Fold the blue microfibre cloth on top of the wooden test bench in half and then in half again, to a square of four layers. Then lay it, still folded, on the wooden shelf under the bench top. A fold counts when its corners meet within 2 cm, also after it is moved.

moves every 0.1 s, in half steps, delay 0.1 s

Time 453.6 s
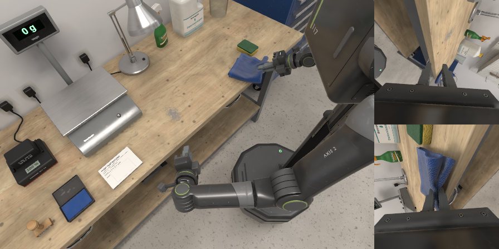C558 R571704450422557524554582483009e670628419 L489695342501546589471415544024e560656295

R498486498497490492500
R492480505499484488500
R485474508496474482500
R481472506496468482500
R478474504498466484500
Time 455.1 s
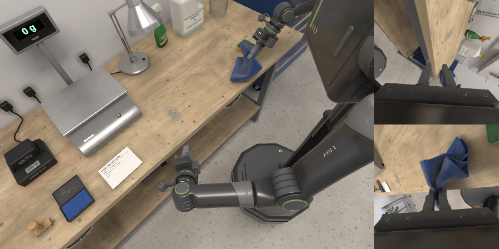C558 R557686451454583469570555544008e651622484 L489695342501546589471415544024e560656294

R482476502509464489500
R480476504511466489500
R478474504513466489500
R474474505513464491500
R470474505513464495500 L502498498502500500500
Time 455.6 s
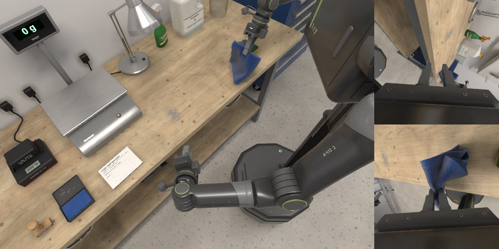C558 R550680452474590466557543570008e633622497 L489695342501546589471415544024e560656294

R470474505516464496500 L504498500
R468474503516464500500 L509494507507494491500
R468476501514464502500 L514490517514490478500
R470480501513466505500 L515488523517488474500
R470482499513466507500 L515490525517488472500
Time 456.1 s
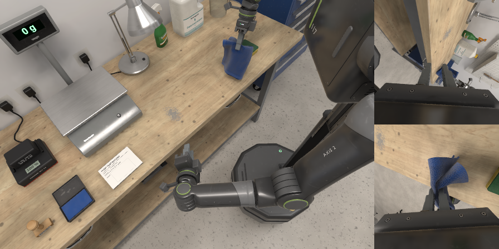C558 R542674453484594471532533589008e616628499 L490694344501539592460416536024e562657296

R472484499513464509500 L515490527517488472500
R474484499513464511500 L513490527515488472500
R474486499513466513500 L511492529515488474500
R476490499513466513500 L509494529515488474500
R477492496513466513500 L509496529515488472500
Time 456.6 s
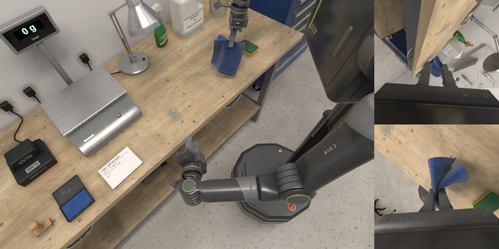C558 R533670454484596477496522597008e607635496 L493692353498524597434427516024e565660300

R477492496515466512500 L507496531515490472500
R480492498515466512500 L505498532515490472500
R480492498513466511500 L503498532513488472500
R479492496515466510500 L504498534513488472500
R481494496515466512500 L504500536513488470500
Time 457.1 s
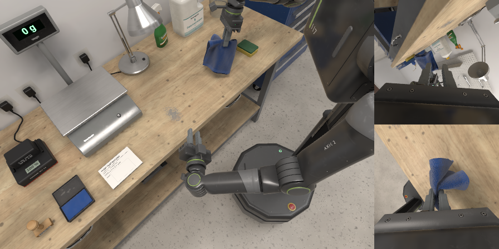C558 R527669453480597484464508593008e600641490 L494691363492512599415447500024e568661307

R481494496515466512500 L502502536513490470500
R484494498515466512500 L502504536513490472500
R481496496515466510500 L500506538513490472500
R481496496517466510500 L501508542513490470500
R481494494517466510500 L499508542511490471500
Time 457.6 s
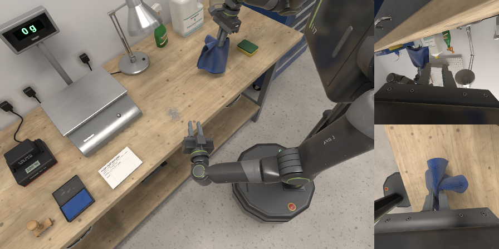C558 R521668453474596491437490577008e596647484 L494693374484503599405474486024e570662315

R483494494517466510500 L499510542511490471500
R483496494517466510500 L499512544511490471500
R483496494517466510500 L497512543511490471500
R483494494517466510500 L499506528506494481500
R483494492519466510500
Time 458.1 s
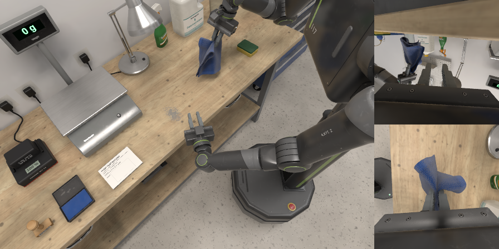C558 R516667452468595496419475554008e592652476 L493696385477500597403499477024e569661323

R483496490519466510500
R481496490519468508500
R479496490519468508500
R479498488519466510500
R474498483517466510500
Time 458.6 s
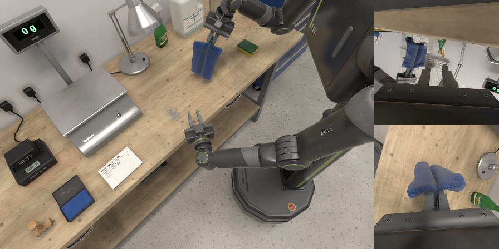C558 R510667450461592501410462521008e589657467 L493696386477500597403500477024e570661323

R469498477515468512500
R458502468512470517500
R450504461508472519500
R447506455500480520500
R449506455492488521500
